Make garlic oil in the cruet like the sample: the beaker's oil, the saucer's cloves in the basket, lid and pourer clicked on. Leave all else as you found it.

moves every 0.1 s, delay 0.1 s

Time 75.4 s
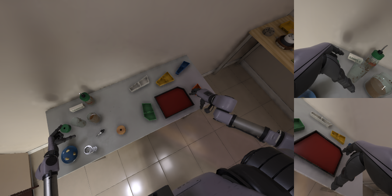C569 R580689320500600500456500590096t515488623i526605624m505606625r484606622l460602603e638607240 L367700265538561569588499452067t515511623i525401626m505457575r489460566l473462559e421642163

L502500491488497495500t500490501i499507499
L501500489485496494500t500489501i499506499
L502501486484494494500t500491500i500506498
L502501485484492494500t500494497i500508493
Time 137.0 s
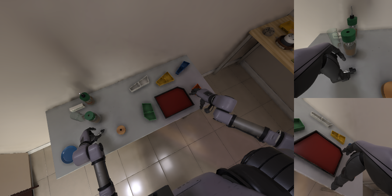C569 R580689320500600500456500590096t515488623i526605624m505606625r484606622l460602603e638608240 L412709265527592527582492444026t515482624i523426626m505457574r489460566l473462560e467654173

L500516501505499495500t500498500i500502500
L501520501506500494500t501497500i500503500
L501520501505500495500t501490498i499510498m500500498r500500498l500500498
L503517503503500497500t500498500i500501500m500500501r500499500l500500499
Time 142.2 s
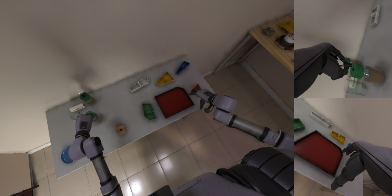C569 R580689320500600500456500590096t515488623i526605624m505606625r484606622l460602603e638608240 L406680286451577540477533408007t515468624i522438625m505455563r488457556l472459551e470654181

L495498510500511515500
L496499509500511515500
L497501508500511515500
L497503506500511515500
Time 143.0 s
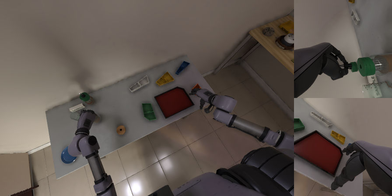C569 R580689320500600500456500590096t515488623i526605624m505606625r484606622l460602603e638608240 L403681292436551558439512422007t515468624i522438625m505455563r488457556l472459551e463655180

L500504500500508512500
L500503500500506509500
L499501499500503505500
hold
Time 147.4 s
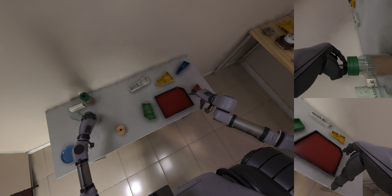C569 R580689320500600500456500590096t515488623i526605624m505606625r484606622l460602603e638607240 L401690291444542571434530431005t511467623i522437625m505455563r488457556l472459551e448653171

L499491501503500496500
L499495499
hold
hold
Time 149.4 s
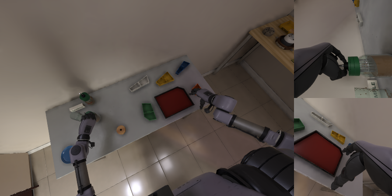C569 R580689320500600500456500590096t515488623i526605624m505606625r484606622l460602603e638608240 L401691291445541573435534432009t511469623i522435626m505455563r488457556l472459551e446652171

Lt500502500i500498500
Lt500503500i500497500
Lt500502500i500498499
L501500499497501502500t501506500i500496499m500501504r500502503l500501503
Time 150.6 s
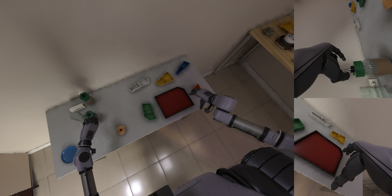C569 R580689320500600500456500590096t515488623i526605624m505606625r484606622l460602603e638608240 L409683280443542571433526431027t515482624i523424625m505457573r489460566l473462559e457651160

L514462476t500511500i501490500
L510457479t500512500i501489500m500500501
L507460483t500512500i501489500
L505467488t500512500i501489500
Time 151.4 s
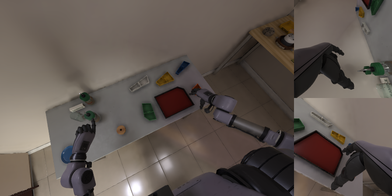C569 R580689320500600500456500590096t515488623i526605624m505606625r484606622l460602603e638608240 L415661269443542571433526431068t515509624i526397625m505457574r489460566l473462560e462646147

hold
hold
hold
hold
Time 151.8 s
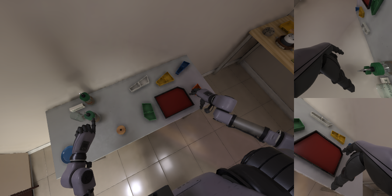C569 R580689320500600500456500590096t515488623i526605624m505606625r484606622l460602603e638608240 L415661269443542571433526431071t515512623i526395625m505457574r489460566l473462560e462646147

hold
hold
hold
hold
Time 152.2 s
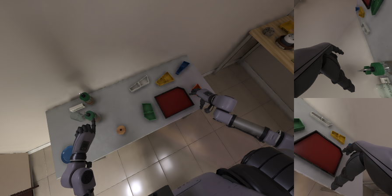C569 R580689320500600500456500590096t515488623i526605624m505606625r484606622l460602603e638608240 L415661269443542571433526431071t515512623i526395625m505457574r489460566l473462560e462646147

hold
hold
hold
hold
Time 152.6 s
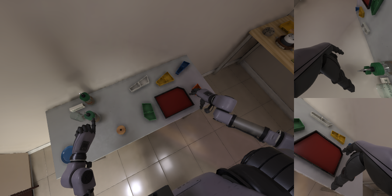C569 R580689320500600500456500590096t515488623i526605624m505606625r484606622l460602603e638608240 L415661269443542571433526431071t515512623i526395625m505457574r489460566l473462560e462646147

hold
hold
hold
hold
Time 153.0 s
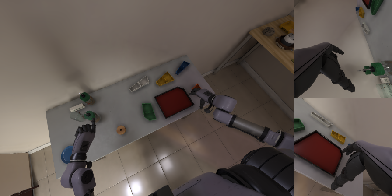C569 R580689320500600500456500590096t515488623i526605624m505606625r484606622l460602603e638608240 L415661269443542571433526431071t515512623i526395625m505457574r489460566l473462560e462646147

hold
hold
hold
hold
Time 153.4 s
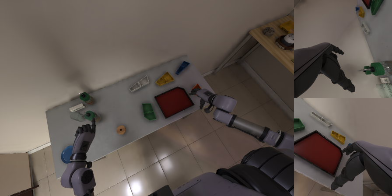C569 R580689320500600500456500590096t515488623i526605624m505606625r484606622l460602603e638608240 L415661269443542571433526431071t515512623i526395625m505457574r489460566l473462560e462646147

hold
hold
hold
hold
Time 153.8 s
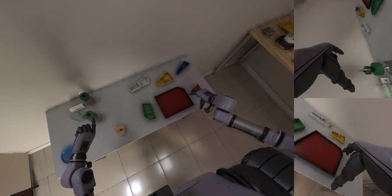C569 R580689320500600500456500590096t515488623i526605624m505606625r484606622l460602603e638608240 L415661269443542571433526431071t515512623i526395625m505457574r489460566l473462560e462646147

hold
hold
hold
hold
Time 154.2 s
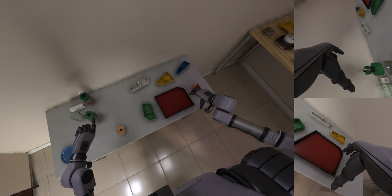C569 R580689320500600500456500590096t515488623i526605624m505606625r484606622l460602603e638608240 L415661269443542571433526431071t515512623i526395625m505457574r489460566l473462560e462646147

hold
hold
hold
hold
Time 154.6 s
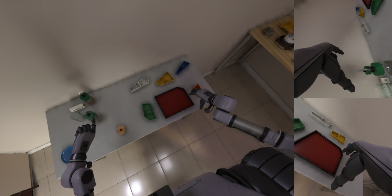C569 R580689320500600500456500590096t515488623i526605624m505606625r484606622l460602603e638608240 L415661269443542571433526431071t515512623i526395625m505457574r489460566l473462560e462646147

hold
hold
hold
hold
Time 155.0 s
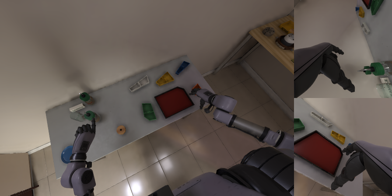C569 R580689320500600500456500590096t515488623i526605624m505606625r484606622l460602603e638608240 L415661269443542571433526431071t515512623i526395625m505457574r489460566l473462560e462646147

hold
hold
hold
hold
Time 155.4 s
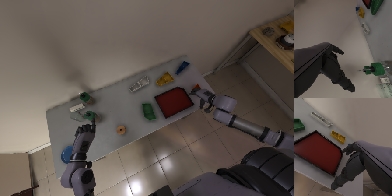C569 R580689320500600500456500590096t515488623i526605624m505606625r484606622l460602603e638608240 L415661269443542571433526431071t515512623i526395625m505457574r489460566l473462560e462646147

hold
hold
hold
hold
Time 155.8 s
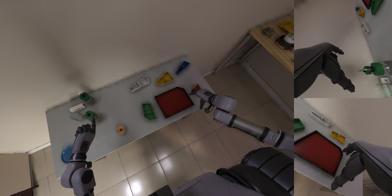C569 R580689320500600500456500590096t515488623i526605624m505606625r484606622l460602603e638608240 L415661269443542571433526431071t515512623i526395625m505457574r489460566l473462560e462646147

hold
hold
hold
hold
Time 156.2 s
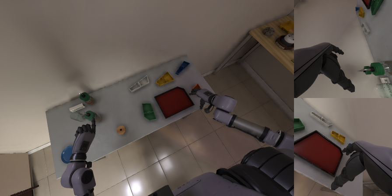C569 R580689320500600500456500590096t515488623i526605624m505606625r484606622l460602603e638608240 L415661269443542571433526431071t515512623i526395625m505457574r489460566l473462560e462646147

hold
hold
hold
hold
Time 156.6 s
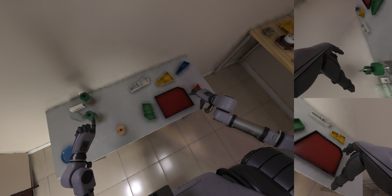C569 R580689320500600500456500590096t515488623i526605624m505606625r484606622l460602603e638608240 L415661269443542571433526431071t515512623i526395625m505457574r489460566l473462560e462646147

hold
hold
hold
hold
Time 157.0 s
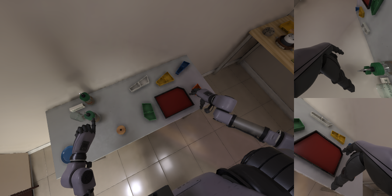C569 R580689320500600500456500590096t515488623i526605624m505606625r484606622l460602603e638608240 L415661269443542571433526431071t515512623i526395625m505457574r489460566l473462560e462646147

hold
hold
hold
hold
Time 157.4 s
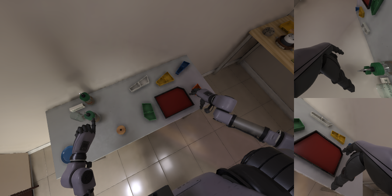C569 R580689320500600500456500590096t515488623i526605624m505606625r484606622l460602603e638608240 L415661269443542571433526431071t515512623i526395625m505457574r489460566l473462560e462646147

hold
hold
hold
hold
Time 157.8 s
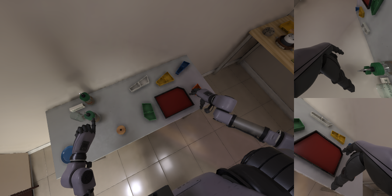C569 R580689320500600500456500590096t515488623i526605624m505606625r484606622l460602603e638608240 L415661269443542571433526431071t515512623i526395625m505457574r489460566l473462560e462646147

hold
hold
hold
hold
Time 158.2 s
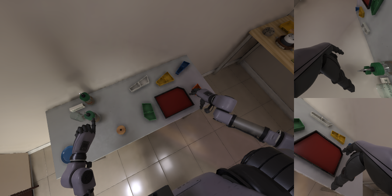C569 R580689320500600500456500590096t515488623i526605624m505606625r484606622l460602603e638608240 L415661269443542571433526431071t515512623i526395625m505457574r489460566l473462560e462646147

hold
hold
hold
hold
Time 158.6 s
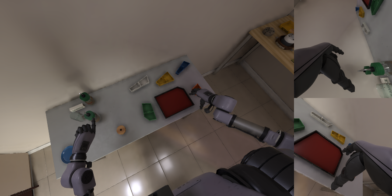C569 R580689320500600500456500590096t515488623i526605624m505606625r484606622l460602603e638608240 L415661269443542571433526431071t515512623i526395625m505457574r489460566l473462560e462646147

hold
hold
hold
hold
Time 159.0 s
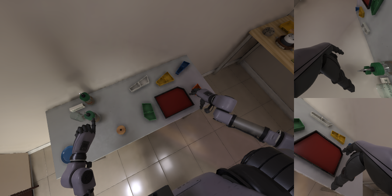C569 R580689320500600500456500590096t515488623i526605624m505606625r484606622l460602603e638608240 L415661269443542571433526431071t515512623i526395625m505457574r489460566l473462560e462646147

hold
hold
hold
hold
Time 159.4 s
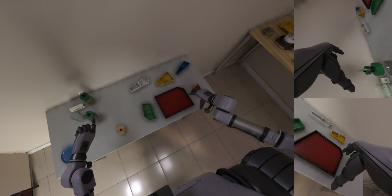C569 R580689320500600500456500590096t515488623i526605624m505606625r484606622l460602603e638608240 L415661269443542571433526431071t515512623i526395625m505457574r489460566l473462560e462646147

hold
hold
hold
hold
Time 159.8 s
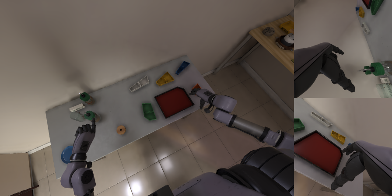C569 R580689320500600500456500590096t515488623i526605624m505606625r484606622l460602603e638608240 L415661269443542571433526431071t515512623i526395625m505457574r489460566l473462560e462646147

done
